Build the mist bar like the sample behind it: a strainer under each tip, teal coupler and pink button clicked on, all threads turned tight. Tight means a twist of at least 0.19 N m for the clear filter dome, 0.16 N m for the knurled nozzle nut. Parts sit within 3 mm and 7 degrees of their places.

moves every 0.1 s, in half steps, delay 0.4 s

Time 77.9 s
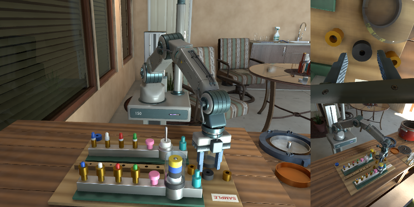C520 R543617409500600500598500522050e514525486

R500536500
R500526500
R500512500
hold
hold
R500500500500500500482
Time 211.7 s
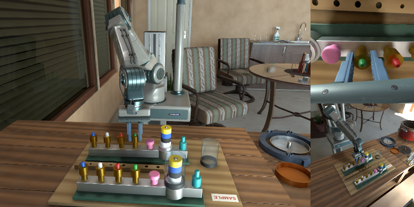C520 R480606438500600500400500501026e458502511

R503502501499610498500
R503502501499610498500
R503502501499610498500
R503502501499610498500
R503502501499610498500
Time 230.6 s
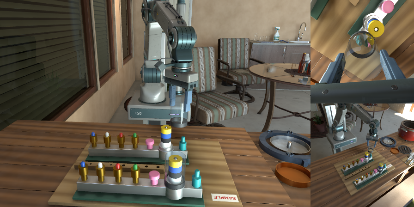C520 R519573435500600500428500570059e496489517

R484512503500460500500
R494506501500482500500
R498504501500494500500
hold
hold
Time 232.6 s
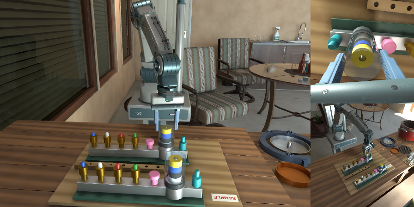C520 R509595437500600500401500488059e485494511

R500502500500504500500
R498500501500528500500
R499500503500556500500
R501500502500582500500
R501500502499598498500
R501500502499604498500
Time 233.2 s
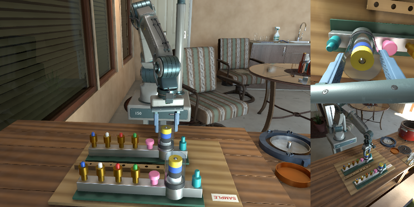C520 R509596437500600500401500489059e485494511

R501500502499606498500
R501500502499606498500
R501500502499606498500
R501500502499608498500
R501500502499608498500
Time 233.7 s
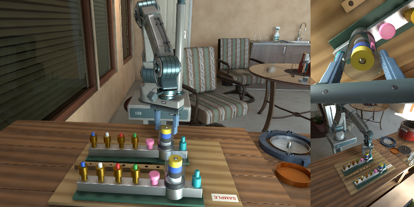C520 R509597437500600500420500560059e490493511

R501500502499606498500
R501500502499606498500e533500505
R501500502499606498500
R501500502499606498500
R501500502499606498500
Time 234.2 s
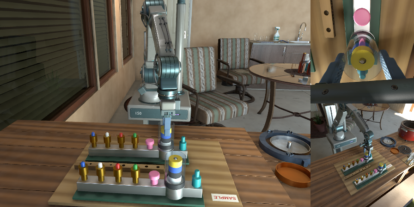C520 R509597437500600500506500600059e497493512

R500500500500606500500
R500500500500606500500
R500500500499606498500
R500500500499606498500
R500500500499606498500
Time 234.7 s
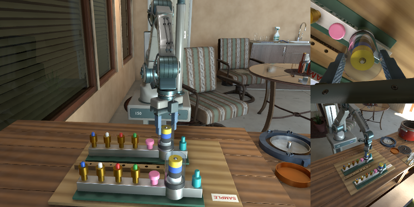C520 R509597437500600500587500550059e505493513

R500500500499604498500
R500500500499604498500
R498498501499606498500e534508502
R498498501499606498500
R498498501499606498500
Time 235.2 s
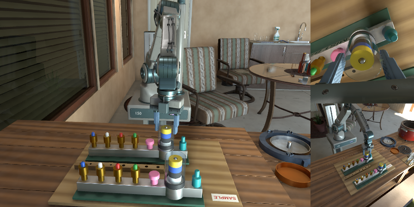C520 R508597437500600500589500454059e512494513

R498498501499606498500
R498498501499604498500
R498498501500604500500
R498498501500606500500
R498498501500606500500
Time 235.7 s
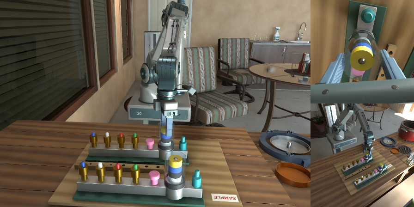C520 R508597437500600500511500401059e521496514

R498498501500606500500e539520500
R498498501500602500500
R498498501500582500500
R498498501500560500500
R498498501500532500500
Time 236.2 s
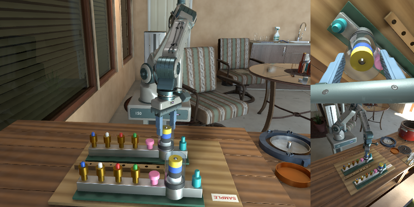C520 R508597437500600500423500436059e529500514

R498498501500510500500
hold
hold
R498498501500500500512
hold
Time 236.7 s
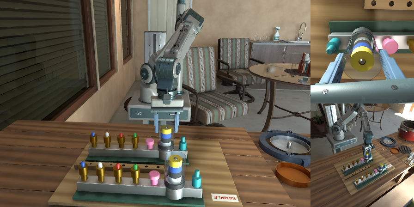C520 R508597437500600500400500497059e536504513

hold
hold
R500502500500484500500
R500502500500456500500
R500500500500430500500
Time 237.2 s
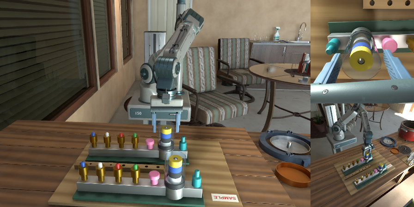C520 R508596437500600500400500498071e536504513

R502498499500410500500
R500498500500398500500
R500500500500394500500
R500500500500394500500
R500498500500396500500
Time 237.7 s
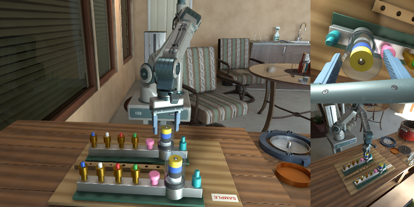C520 R508597437500600500412500452071e531501514

R500500500500396500500e474488501
R500500500500394500500
R500500500500394500500
R498500501498396501500
R500500500500396500500
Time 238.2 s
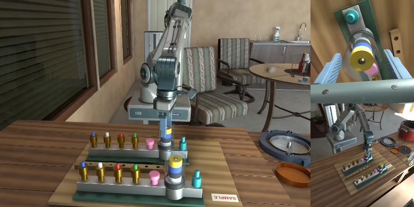C520 R508597437500600500482500402071e523497514

R503500501500394500500
R500500500500394500500
R498500501500396500500
R500500500500396500500
R500500500500394500500
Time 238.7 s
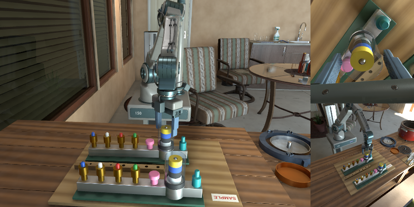C520 R509597437500600500572500431071e515494513

R501500502499394503500
R500500500499396503500
R500500500500396500500e479500498
R500500500500394500500
R501500502500394500500
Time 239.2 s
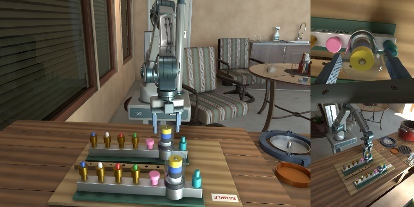C520 R508597437500600500597500523071e507493513

R500500500501396502500
R500500500501396502500
R500500500500394500500
R498500501500394500500
R498500501500396500500
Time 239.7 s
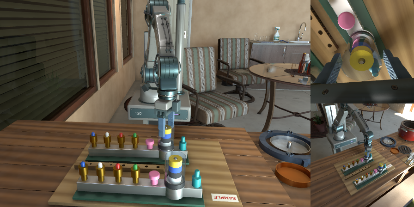C520 R509597437500600500535500594071e501493513

R500500500500396500500
R500500500498394501500
R500500500498394501500
R500500500501396502500
R500500500501408502500
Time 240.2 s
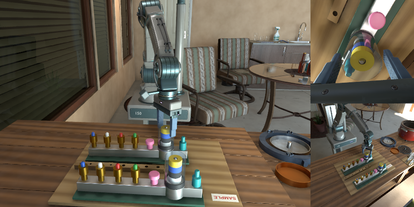C520 R509597437500600500441500581071e493493512

R500500500500428500500
R500498500500454500500e493500499
R500500500500480500500
R500500500
hold
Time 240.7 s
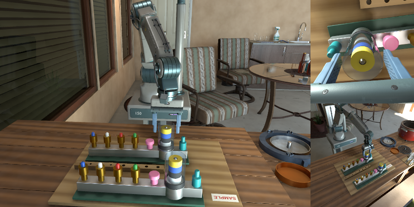C520 R509597437500600500400500502071e486494510

R500500500500500500485
hold
hold
hold
R500500500500516500500
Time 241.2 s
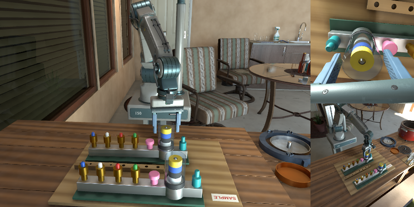C520 R509597437500600500401500487069e484494510

R500500500500544500500
R500500500499570498500
R500500500499590498500
R500500500501602497500
R500500500501606497500
R500500500499606498500
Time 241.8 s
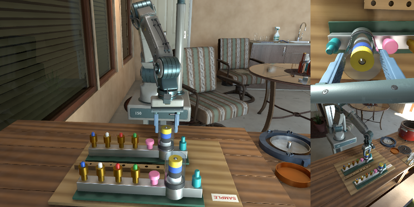C520 R509597437500600500400500502059e486494510

R500500500499606498500
R500500500499606498500
R500500500499604498500
R500500500499604498500
R500500500499606498500e532498507
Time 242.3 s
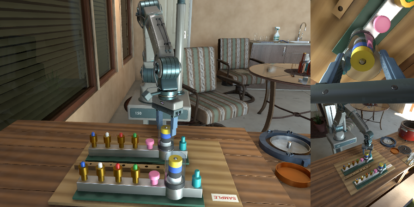C520 R509597437499600500441500581059e492493511

R501500502497606499500
R499500503498604501500
R499500503500604500500
R499500503500606500500
R499500503500606500500
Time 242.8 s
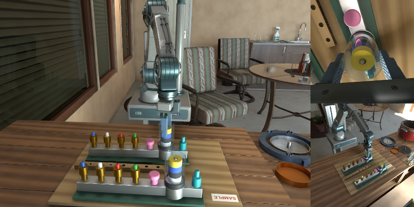C520 R509597437500600501535499594059e500493512

R499500503500606500500
R499500503500604500500
R499500503499604498500
R499498503499606498500
R499498503500606500500
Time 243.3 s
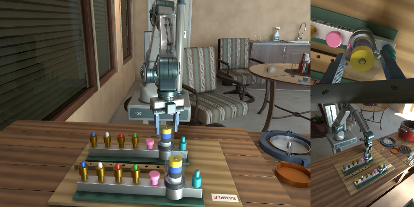C520 R509597437500600500598500522059e507493513

R501498502499604498500e534508502
R501498502499604498500
R501498502499606498500
R501498502499606498500
R500498500500606500500
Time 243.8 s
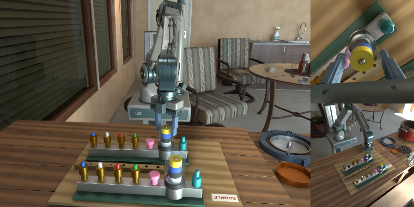C520 R508597437500600500572500430059e514494513

R500498500500606500500
R500498500499604498500
R500498500499604498500
R500500500500606500500e541520499
R500500500500606500500
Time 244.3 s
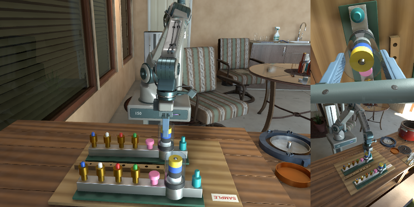C520 R508597437500600500481500402059e523497513

R500500500500594500500
R500500500500572500500
R500498500502546499500
hold
R500498500500504500500
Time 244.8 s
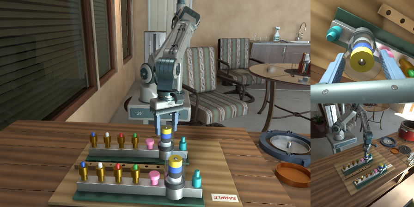C520 R508597437500600500408500461059e533502513

hold
hold
hold
R500498500500500500512
hold
R500500500
